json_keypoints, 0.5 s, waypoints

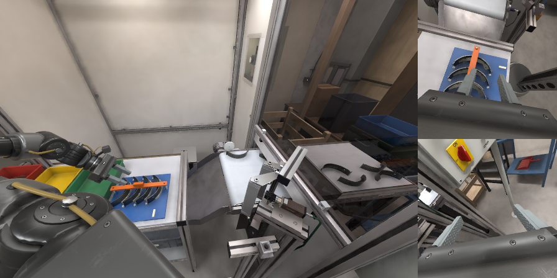R 292 -392 70, 86 1 -50, -14 -96 -25, 110. L 249 590 191, 44 -50 -74, -76 -66 0, 46. Base. Head 34 36. Camera 123 51 695, 67 46 -58, 56 -83 0
{"right": {"points": [188.3, -393.3, 130.6, 300.9, -330.0, 86.6, 283.1, -454.6, 53.9]}, "left": {"points": [196.0, 650.2, 279.8, 223.6, 567.9, 190.6, 273.8, 611.3, 190.7]}, "base": [0.0, 0.0, 0.000], "head": [0.600, 0.620]}

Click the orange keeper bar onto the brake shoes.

{"right": {"points": [187.9, -394.0, 130.5, 300.5, -330.6, 86.5, 282.7, -455.2, 53.8]}, "left": {"points": [195.2, 649.5, 280.4, 222.9, 567.2, 191.3, 273.0, 610.7, 191.4]}, "base": [0.0, 0.1, 0.000], "head": [0.598, 0.621]}
